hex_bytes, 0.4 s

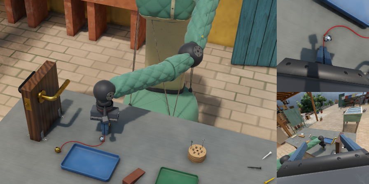R -275 744 1683, 23 22 -95, -97 -4 -24, 110. L -109 1265 1276, -1 100 -7, -99 0 14, 1. Camera 1277, 2 63 77, 100 -2 0

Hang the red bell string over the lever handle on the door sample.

7FD80780480080080000080680E78D7F880480FFFF
